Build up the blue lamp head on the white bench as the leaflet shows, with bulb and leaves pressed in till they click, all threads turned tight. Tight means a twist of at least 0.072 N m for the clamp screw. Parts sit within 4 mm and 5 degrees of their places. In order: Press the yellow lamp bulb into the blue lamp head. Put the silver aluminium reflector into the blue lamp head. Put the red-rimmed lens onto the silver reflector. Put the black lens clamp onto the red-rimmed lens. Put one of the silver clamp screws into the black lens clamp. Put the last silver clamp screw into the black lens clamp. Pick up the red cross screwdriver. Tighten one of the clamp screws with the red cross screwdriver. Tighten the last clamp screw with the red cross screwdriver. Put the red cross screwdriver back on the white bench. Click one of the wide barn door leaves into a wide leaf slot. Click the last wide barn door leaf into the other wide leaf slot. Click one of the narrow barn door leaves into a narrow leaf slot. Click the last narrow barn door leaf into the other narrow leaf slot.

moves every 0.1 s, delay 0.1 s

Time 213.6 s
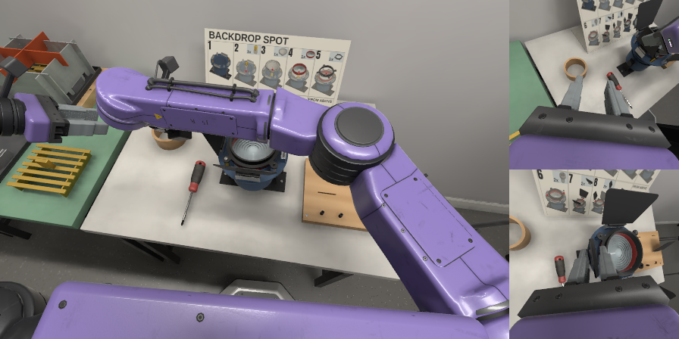C559 R474610347543578545590457487022e532567301 L414603343557565551567500426041e368568233 E504559

R500498500500500501506
R497491501501500505500
R493483502502500510500
R489474503502500515500
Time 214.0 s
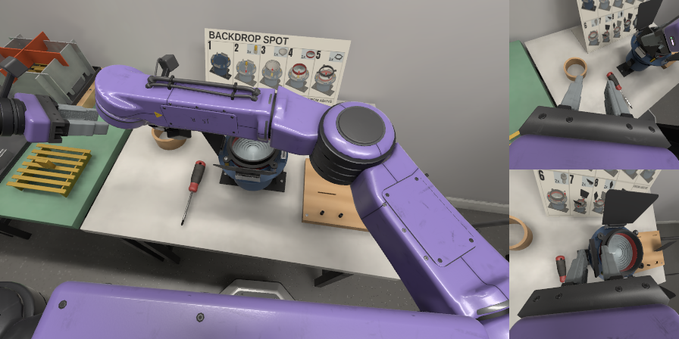C559 R473609347541579545591460487028e532567301 L414603343557565551567500426041e368568233 E504559

R488468503503499519500
R498465502502495519500
R515466501501490517500
R535473499500484514500
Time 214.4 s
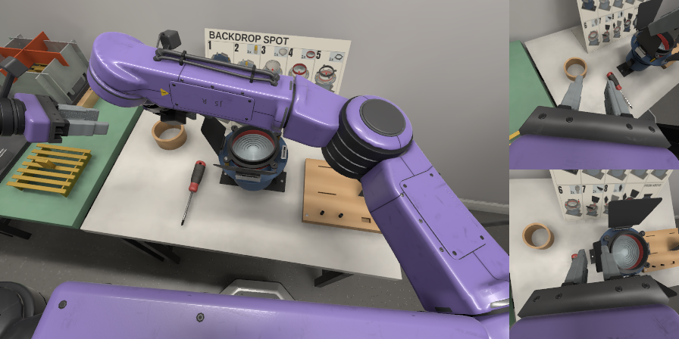C559 R471599348524584548597479489028e537566304 L414603343557564551567500426041e368568233 E504559

R550483498499480512500
R559496496499478510500
R563505496498478509496
R564512495498478508500e581545487
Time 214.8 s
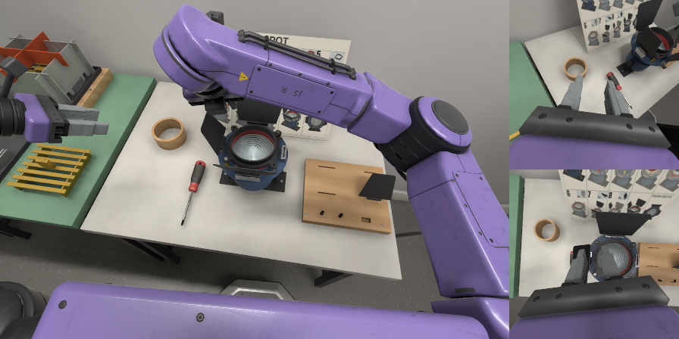C559 R486593347500586550599493511028e561571308 L414603343557564551567500426041e368568233 E504559

R564515494497478508500
R564518493496478508500
R565520493496478508500
R565522493495477507500
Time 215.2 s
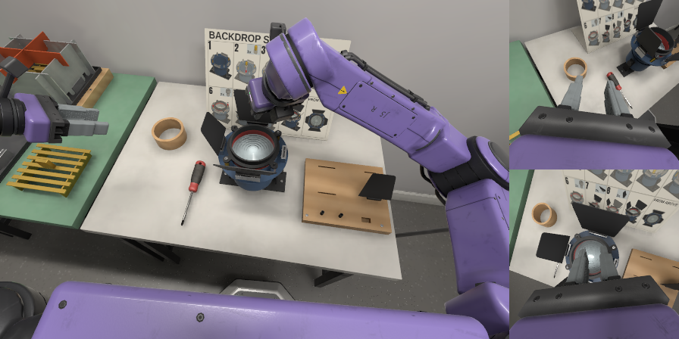C559 R507598346479587545593504535024e587586303 L414603343557564551567500426041e368568232 E504559

R564523493495477507500e562525449
R563524492494477507500e561508446
R563524491494477507500e558493444
R563524491494477507500e552482445
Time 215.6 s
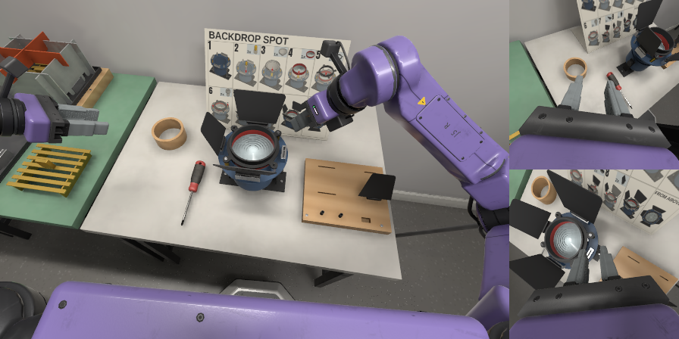C559 R528605344462587533580513558024e609595287 L414603343557564551567500426041e368568233 E504559

R563524491493478507500e544474449
R563525491493478507500e534472456
R563525490493478507500
R562526490492478507500
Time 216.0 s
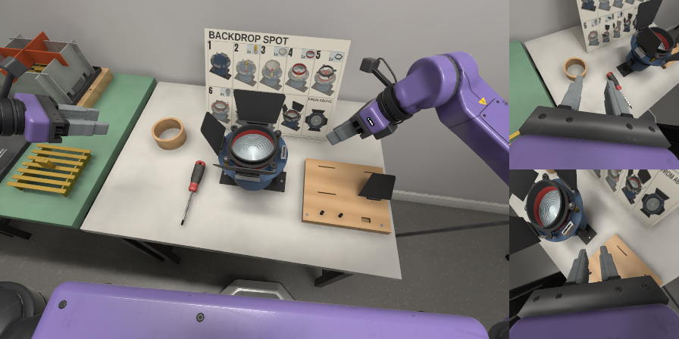C559 R548613341450585515562524575024e625588270 L414603343557564551567500426041e368568233 E504559

R562528489492478506500
R562530489491477505500
R561531488492477504500
R558534487491477504500
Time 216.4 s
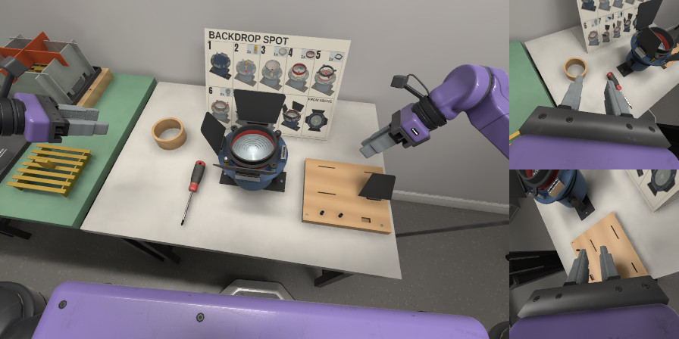C559 R569623338443582494539534585024e629585263 L414603343557565551567500426041e368568233 E504559

R552536486492478503500
R542534486492481502500
R531528488494485501500
R518518492
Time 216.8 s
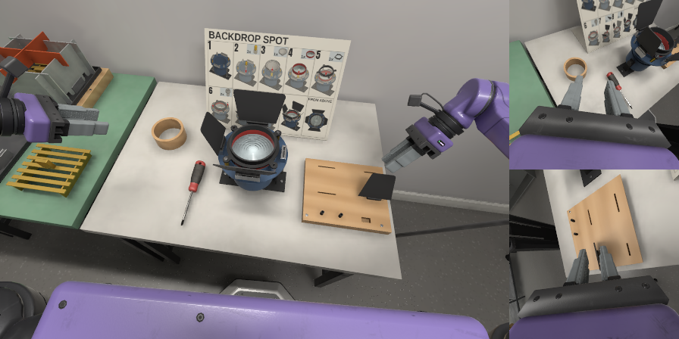C559 R586634334443578473517543589024e628585265 L414603343557565551567500426041e368568232 E504559

R508509496498495500500
hold
hold
hold
